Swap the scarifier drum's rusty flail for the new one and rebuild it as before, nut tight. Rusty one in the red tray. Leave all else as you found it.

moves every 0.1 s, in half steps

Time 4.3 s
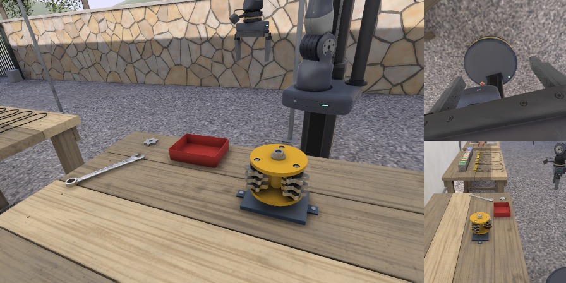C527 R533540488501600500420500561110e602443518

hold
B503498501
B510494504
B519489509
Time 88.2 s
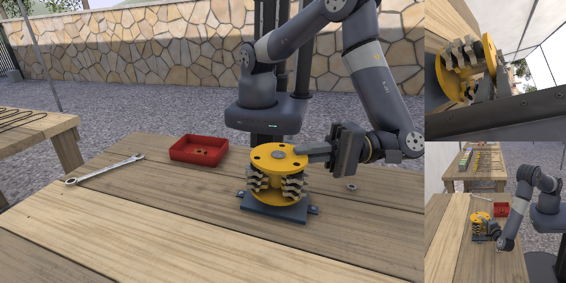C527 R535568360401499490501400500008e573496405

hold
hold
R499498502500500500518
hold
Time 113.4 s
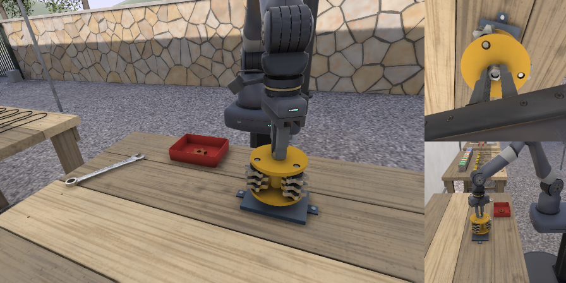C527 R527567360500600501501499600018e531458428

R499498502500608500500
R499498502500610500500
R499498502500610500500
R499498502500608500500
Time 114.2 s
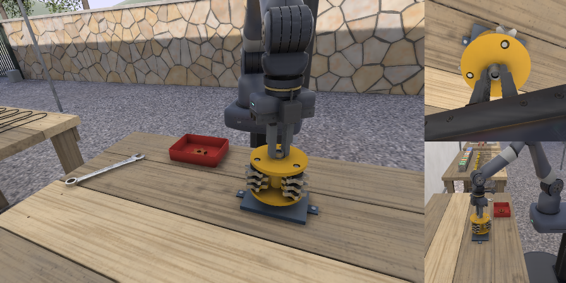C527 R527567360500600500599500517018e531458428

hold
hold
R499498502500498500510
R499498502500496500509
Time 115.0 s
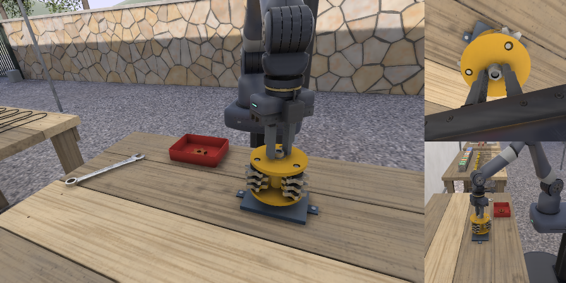C527 R527567360500600501591500540027e531458428

R499498502500400500500
R499498502500398500500
R500498503500396500500
R499498502500396500500
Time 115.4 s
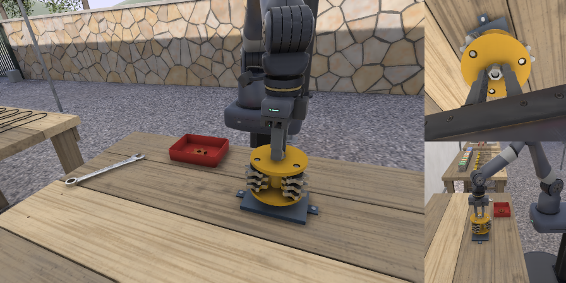C527 R527567359500600501538500593027e531458428

R499498502500394500500
R499500502500396500500
R500500503500396500500
R500498503500396500500
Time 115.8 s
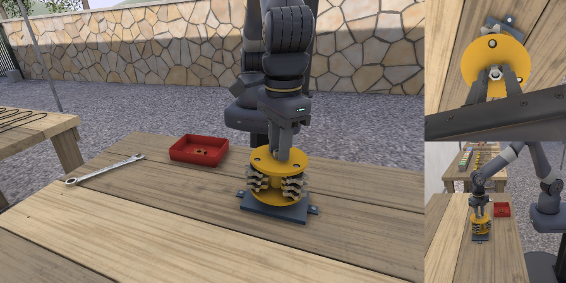C527 R527567359500600500461500592027e531458428

R499498502500396500500
R499498502500396500500
R499498502500394500500
R499498502500394500500
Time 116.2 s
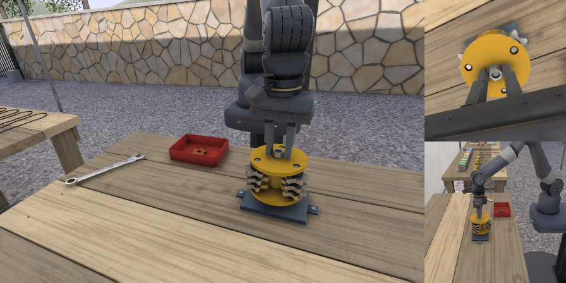C527 R527567359500600500408500538027e531458428

R499500502500394500500
R499500502500404500500
R499498504500440500500
hold
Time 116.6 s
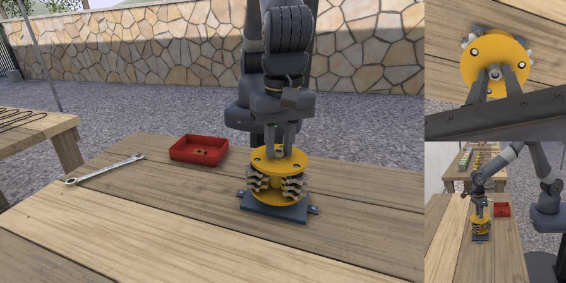C527 R527567360500600500401500483027e531458428

hold
R499500502500500500500
R500500500500500500481
hold
R499498502
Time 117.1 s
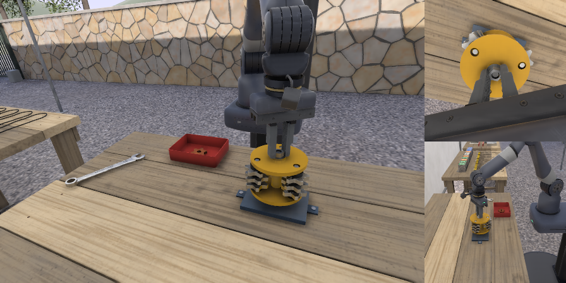C527 R527567359500600500401500483019e531458428

hold
R500498503500524500500
R500498503500564500500
R500498503500594500500
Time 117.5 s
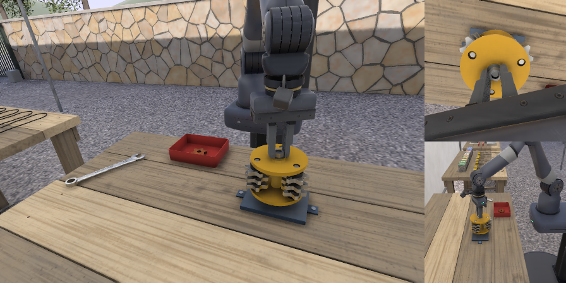C527 R527567359500600500400500505018e531458428

R500498503500602500500
R500498503500602500500
R500498503500604500500
R500498503500604500500
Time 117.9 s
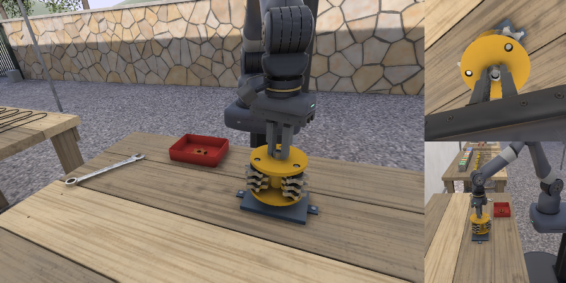C527 R527567359500600501431499573018e531459428

R500498503500604500500
R500498503500604500500
R500498503500604500500
R502498501500604500500
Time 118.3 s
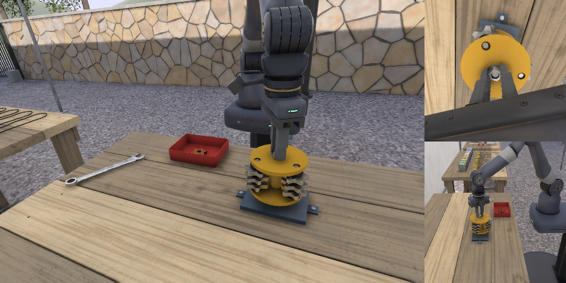C527 R527567360500600501502499600018e531459428

R502498501500604500500
R502498501500592500500
R500498500500572500500
R500498500500548500500
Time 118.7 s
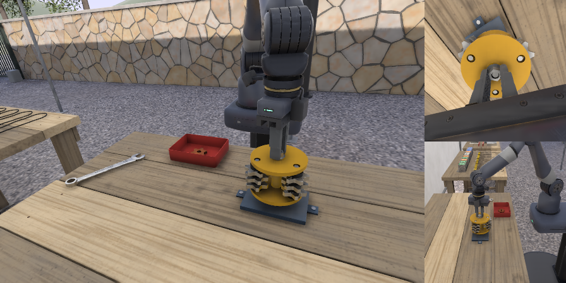C527 R527567360500600501564499577018e531459428

R500498500499522502500
hold
hold
R500498500498500499514
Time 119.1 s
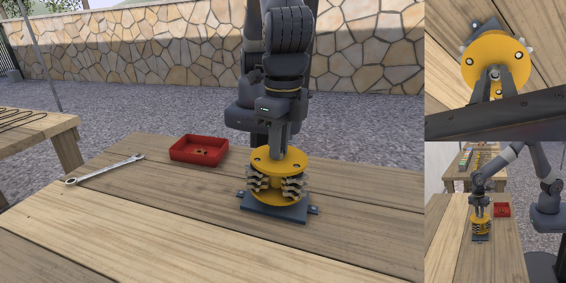C527 R527567360500600501570500571018e531459428

hold
hold
hold
R498496503500500500476
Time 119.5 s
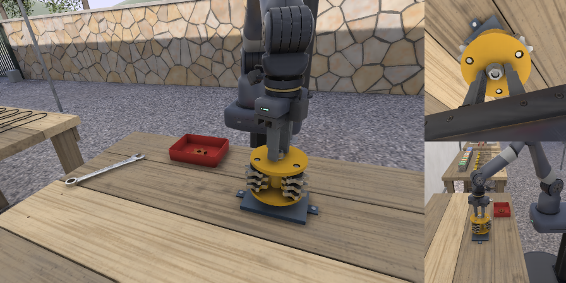C527 R527567359500600500570500571032e531459428

R498478503500498500500
R494460505500494500523
R476458514500486500500
R454466527500480500500
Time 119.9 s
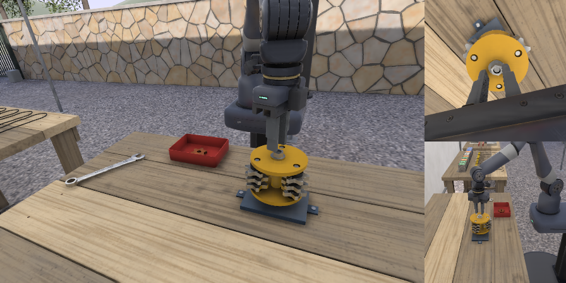C527 R525561360500600501567500575029e531456431

R427494542500472500500
R404514552500464500500
R392524558500460500500
R384528562500458500500
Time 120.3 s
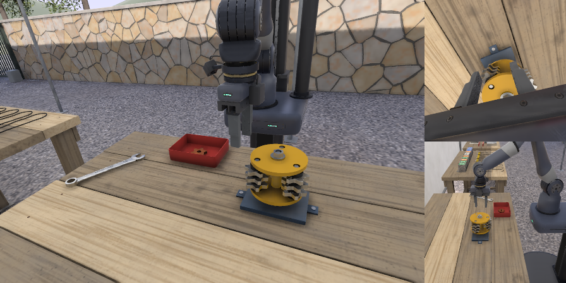C527 R506562370501600500546499589049e523454436

R384528564499456502500
R383528566500454503500
R382526563502456501500
R384528562502456501500
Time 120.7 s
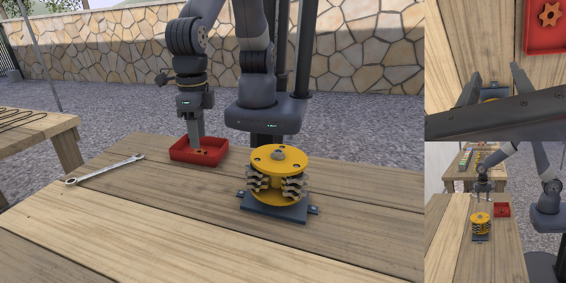C527 R481568383501600500515500599049e513455439

R382528563502456501500
R384526564500456503500
R382526563499454502500
R384528562500454500500
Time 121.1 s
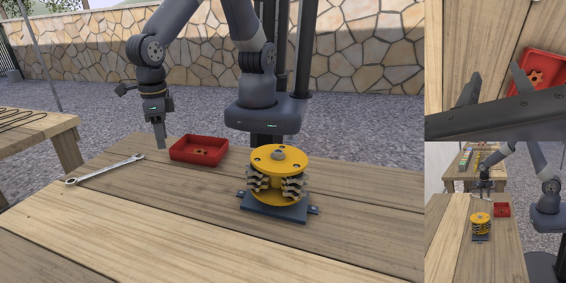C527 R456574397500600500482500598049e499459442

R385528563502456501500
R387526561502458501500
R400522554500462503500
R417518545500468503500
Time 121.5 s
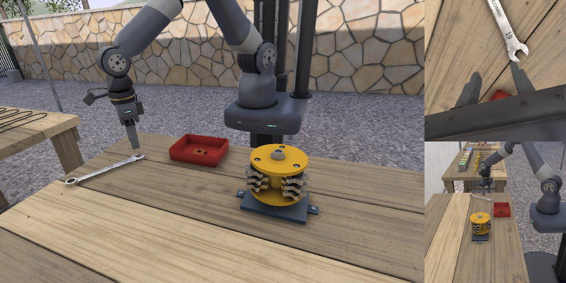C527 R432580409501600500454500589049e485466445

R440514532502476501500
R461508521500484500500
R484502511
R496500505
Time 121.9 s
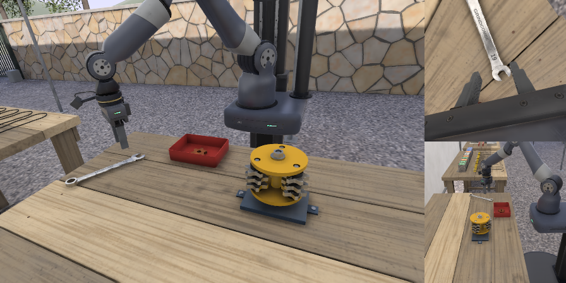C527 R422582414501600500443500582049e479470446

hold
hold
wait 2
R503498500
hold
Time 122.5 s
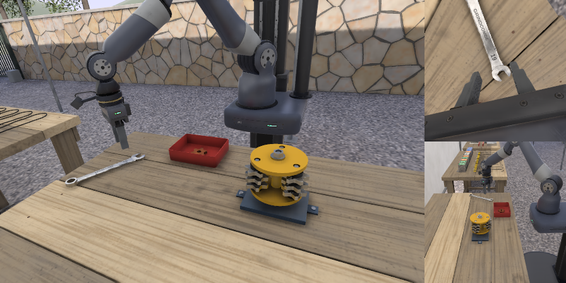C527 R423582414500600500443500582049e479470446

R501498498
hold
hold
hold
R491508493500498500500
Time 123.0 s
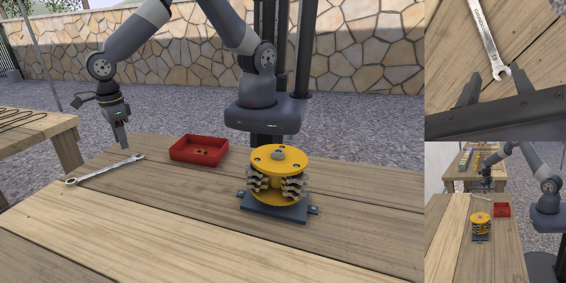C527 R423582413500600500443500582049e479470446

R478518483500498500484
R464530472502496501500
R454536464502494501500
R451542462500494500500
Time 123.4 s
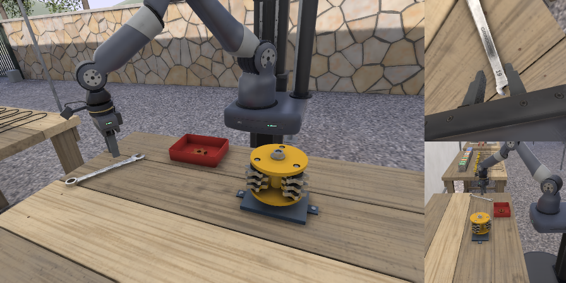C527 R416588408500600501440499580033e473478442

R457540467499496502500
R476536482499496502500
R491532493
R498522499
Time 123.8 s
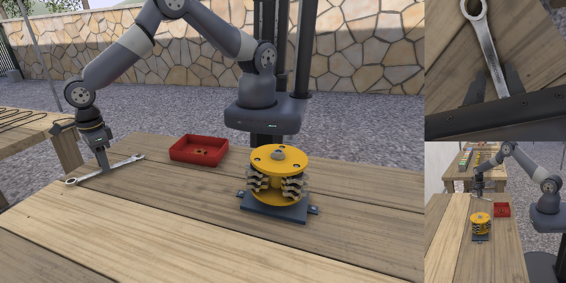C527 R409597403500600501438499578033e468488438

R500514500
hold
R502500501
R502500501500500500475
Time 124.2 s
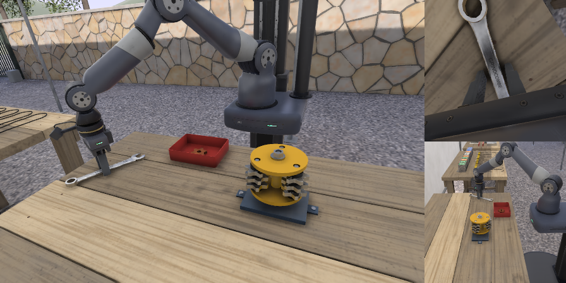C527 R409599403500600501438500578033e467489437

hold
hold
hold
hold
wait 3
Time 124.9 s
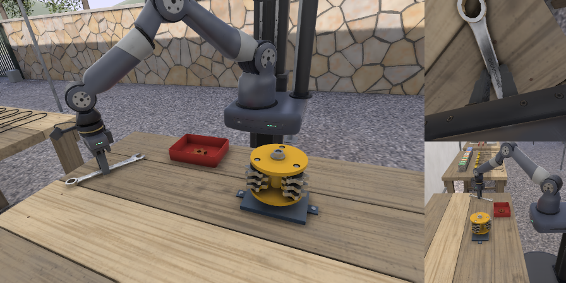C527 R409599402500600501438500578019e467489437

R502480501
R507458498500498500500
R524438486500494500500
R542432472500492500500
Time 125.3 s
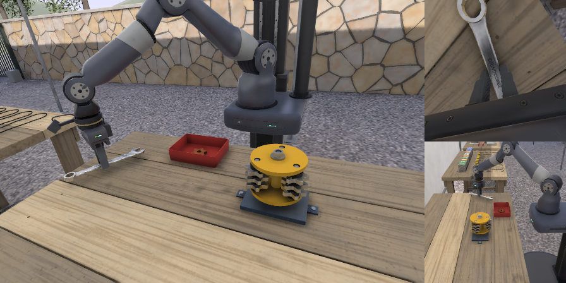C527 R411591401500600501436500577019e470484438

R567438453500492500500
R588450436500492500500
R599460428500490500500
R602466427500490500500
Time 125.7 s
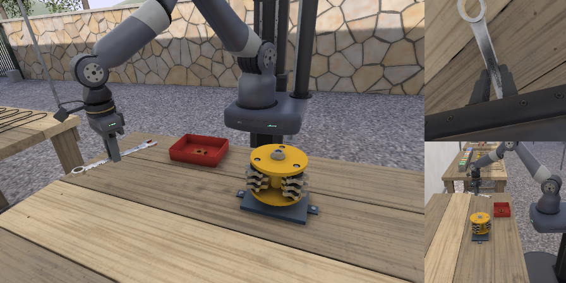C527 R428581389500600501431499573019e482475434

R602468427498490499500
R603468426498490499500
R603468426500488500500
R603468426500488500500
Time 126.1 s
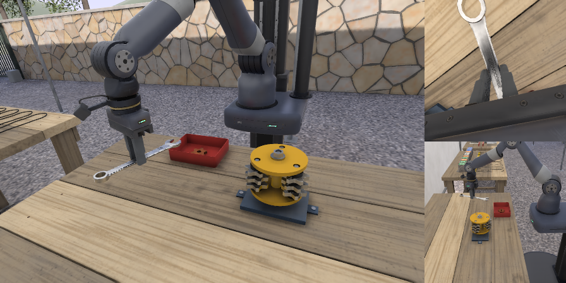C527 R450574373499600501426499567019e495469428

R602470427500490497500
R601470429500490497500
R602468427500490500500
R603468426500490500500
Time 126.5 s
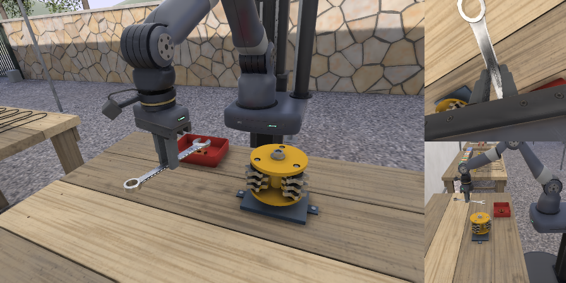C527 R473568357499600501421499561019e506468422

R601468429498490499500
R602470427498490499500
R602468427498490499500
R599472428498490499500
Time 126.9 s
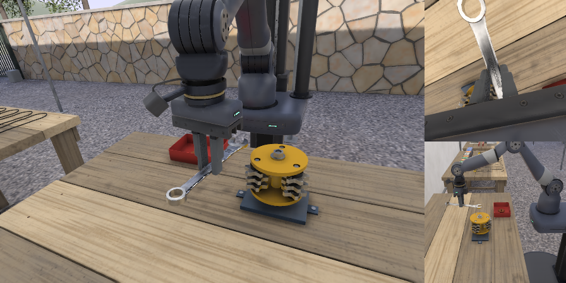C527 R495562341500600501417499555019e517470416

R590484436500490500500
R577498446500492500500
R553518465498494499500
R526530482498494499500
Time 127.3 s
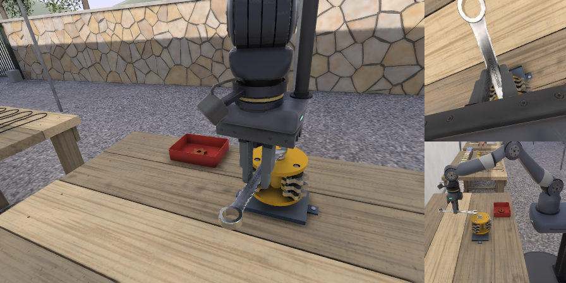C527 R511561329499600501413499550019e524477408

R509528495
R503514500
R500506503
R498500503
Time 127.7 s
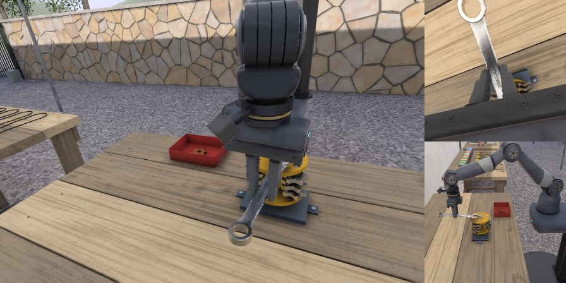C527 R513566328500600500413500549019e524479407

hold
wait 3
R498498503
R496496505
hold
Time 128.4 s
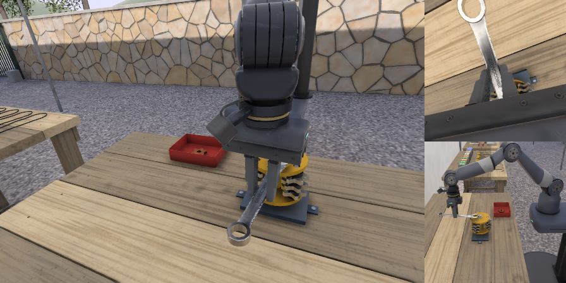C527 R512566328500600500413500549019e524479407

hold
hold
R501498506
R504498508
R504496511
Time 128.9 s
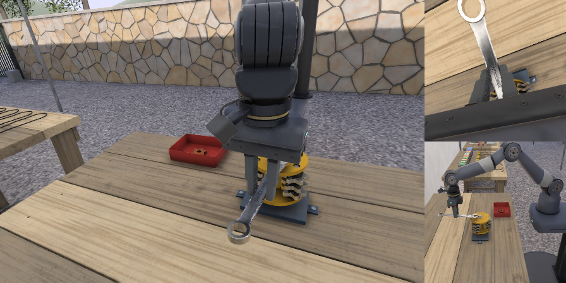C527 R513566329500600500413500549019e524478407

R503496512
R502498514
R502498514
R500496513
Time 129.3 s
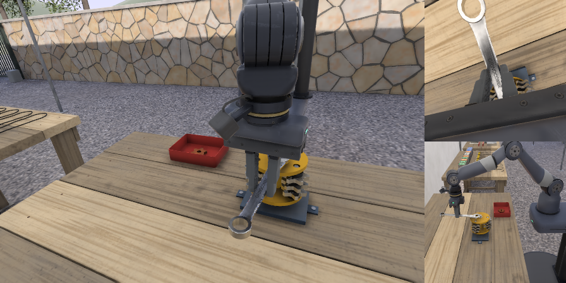C527 R513566331500600500413500549019e525476409

R501496511
R501498511
R502498514
R502496514
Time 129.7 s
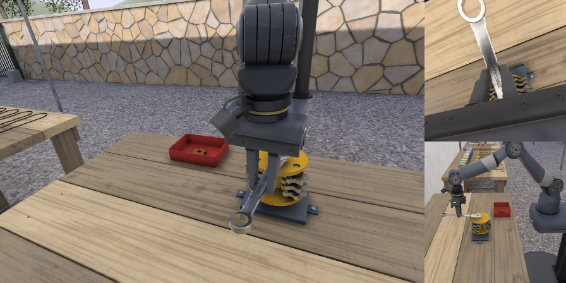C527 R514566333500600500413500549019e525474410

R503496512
R503498510
hold
R499496504
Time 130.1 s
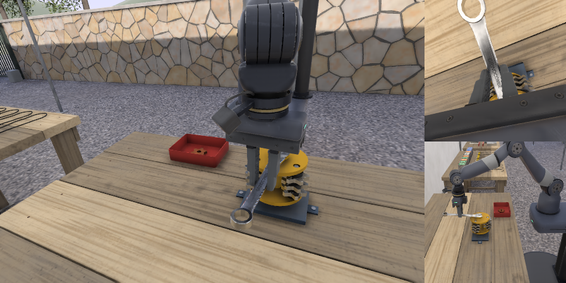C527 R514566335500600500413500549019e525473411

hold
R499496504501500498500
hold
hold
R486498512500516500500
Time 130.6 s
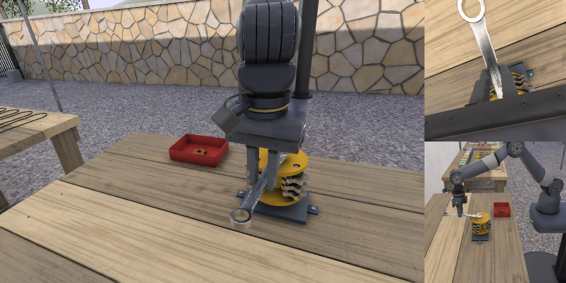C527 R514566335500600500413500550019e525473411

R472498519500530500500
R469498524500536500500
R466498527500536500500
R468498531502538501500
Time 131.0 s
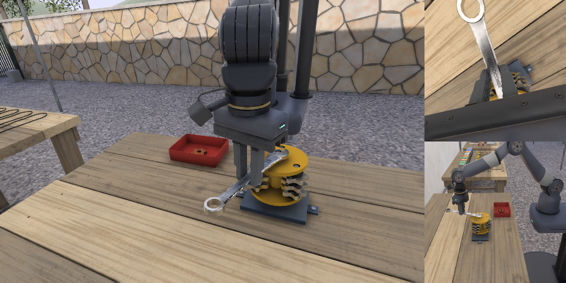C527 R508566339500600500429500571019e523471414

R469498534502538501500
R471498538502538501500
R472498539503538500500
R474498543503538500500
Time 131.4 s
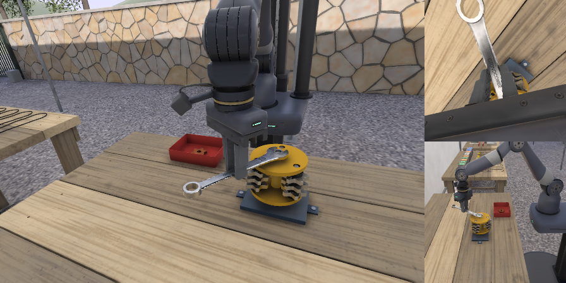C527 R503566345501600500451501587019e520468418

R476498544502536501500
R479498547503538502500
R482498549504538501500
R485498552504538501500
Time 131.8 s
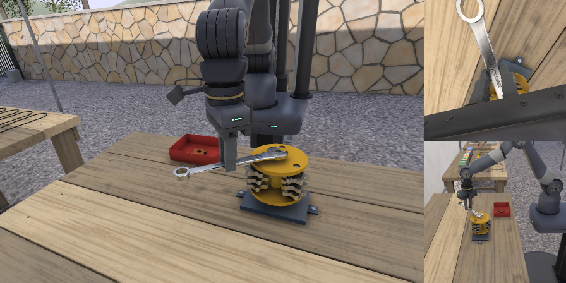C527 R500566352500600499477501597019e519464422

R487498553504538501500
R491498554506536499500
R494498556506538499500
R497498559506538499500
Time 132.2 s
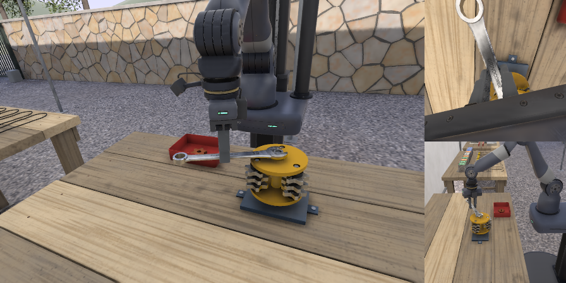C527 R499566359500600498504502600019e519460428

R501498557506536499500
R506498558507538498500
R509498557507536498500
R507498546507524498500
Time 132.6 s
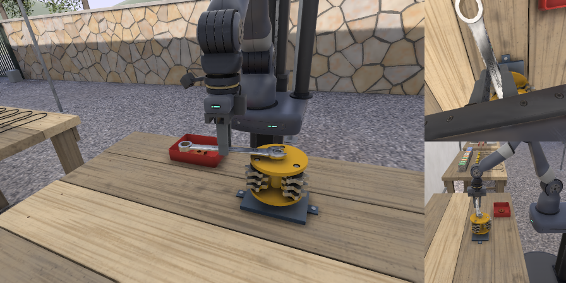C527 R500566366499600497529503596019e521457433

hold
hold
hold
R501498518508500499500
R500498513508498499500
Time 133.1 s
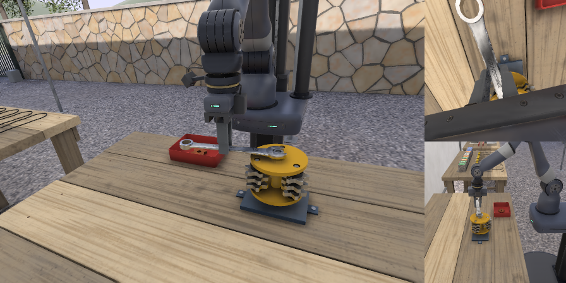C527 R500566366499600498529502596019e521456433

R497498508507498498500
R493500502506498499500
R479500501
R463498502503498500500
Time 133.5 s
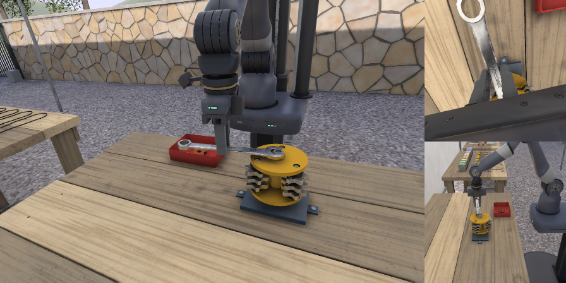C527 R498566366500600501528499596019e520458431

R455494503500496500500
R455486503500492500500
R465474506500490500500
R471468508500488500500
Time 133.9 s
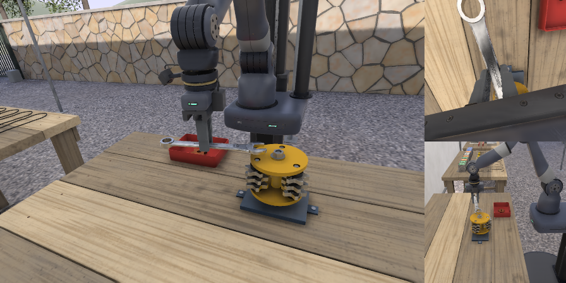C527 R489562367500600501522499598019e516458432

R460482519499484502500
R438502531499480502500
R414520542500476500500
R398532550500470500500
